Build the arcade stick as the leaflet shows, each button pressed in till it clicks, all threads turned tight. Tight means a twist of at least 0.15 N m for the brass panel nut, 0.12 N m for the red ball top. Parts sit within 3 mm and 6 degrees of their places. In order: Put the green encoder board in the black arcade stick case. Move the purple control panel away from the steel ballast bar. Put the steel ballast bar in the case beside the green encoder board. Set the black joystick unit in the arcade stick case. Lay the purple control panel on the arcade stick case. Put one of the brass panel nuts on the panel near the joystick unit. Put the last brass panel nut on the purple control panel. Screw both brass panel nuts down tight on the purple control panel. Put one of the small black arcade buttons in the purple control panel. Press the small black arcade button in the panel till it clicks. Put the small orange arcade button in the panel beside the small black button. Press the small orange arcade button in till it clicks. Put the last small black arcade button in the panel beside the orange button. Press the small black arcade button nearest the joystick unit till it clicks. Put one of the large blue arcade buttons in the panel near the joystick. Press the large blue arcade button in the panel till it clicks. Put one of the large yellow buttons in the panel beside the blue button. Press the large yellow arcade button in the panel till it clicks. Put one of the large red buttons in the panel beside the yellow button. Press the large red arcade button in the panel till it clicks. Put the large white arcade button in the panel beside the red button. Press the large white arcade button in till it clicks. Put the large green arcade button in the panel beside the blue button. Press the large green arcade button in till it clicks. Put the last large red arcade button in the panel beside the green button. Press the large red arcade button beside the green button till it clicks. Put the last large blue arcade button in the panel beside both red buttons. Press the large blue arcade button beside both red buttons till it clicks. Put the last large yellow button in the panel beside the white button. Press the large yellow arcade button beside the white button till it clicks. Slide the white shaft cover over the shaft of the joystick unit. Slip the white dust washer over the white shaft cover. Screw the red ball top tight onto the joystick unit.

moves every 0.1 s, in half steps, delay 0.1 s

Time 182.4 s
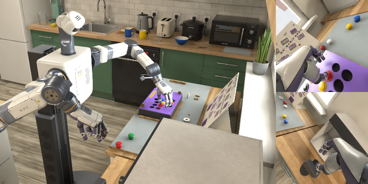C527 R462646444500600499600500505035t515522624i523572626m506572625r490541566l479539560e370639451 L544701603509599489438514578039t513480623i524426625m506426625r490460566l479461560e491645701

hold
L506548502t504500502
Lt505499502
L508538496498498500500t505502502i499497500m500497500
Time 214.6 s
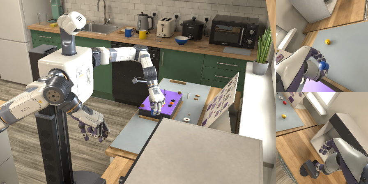C527 R464647444500600500600500505035t515522624i523572626m506572625r490541566l479539560e370639451 L528699581501600500462500592022t516472624i524435625m506435625r490458556l478458551e506647682

L514480620500514502500
L514482616500512500500
L511490604500512500500
L507502582502510500500
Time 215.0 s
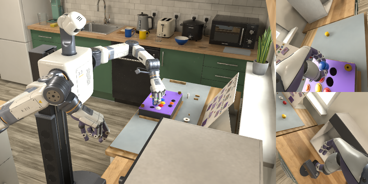C527 R464647444500600500600500505035t515522624i523572626m506572625r490541566l479539560e370639451 L530695604501600499470501595022t516472624i524435625m506435625r490458556l478458551e492645700

L506520550
L505532520
L502538504
L500532500
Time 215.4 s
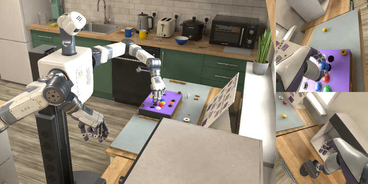C527 R463647444500600500600500504035t515522624i523572626m506572625r490541566l479539560e370639451 L531698613501600500473500596022t516472624i524435625m506435625r490458556l478458551e485645707

L500520500
Lt500482495r500499499
hold
hold
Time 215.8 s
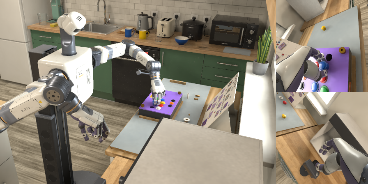C527 R464647444500600500600500504035t515522624i523572626m506572625r490541566l479539560e370639451 L531702613500600500473500596022t515472624i524435625m506435625r490458556l478458551e485646706

Lt500491498i499505499m500505499
L500502500t501500500i500499500m500501500r500501500
Lt500502500i500498500m500498500
Lt500504500i500496500m500496500
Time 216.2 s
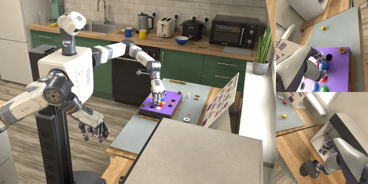C527 R464647444500600500600500505035t515522624i523572626m506572625r490541566l479539560e370639451 L531702613501600500473500596024t515473624i524435625m506435626r490458556l478458551e485646706

Lt500507500i500493500m500492499r500501502l500501501
L500498500498500500500i500493500r500501504l501503503
L500482500496500500500t500503500i500496500r500501507l500501504
L500466498492500498500m500499500l500501503
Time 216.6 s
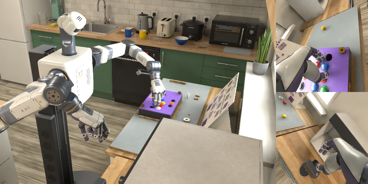C527 R464647444500600500600500505035t515522624i523572626m506572625r490541566l479539560e370639451 L531702613500600500473500596038t515480624i524427625m506427625r490459559l478460553e485646706

L504462484486500496500r500501504l500500502
L507474470482500495500r500500502l500500503
L509500468484500496500r500500502
L507522474488500496500r500500502l501500502
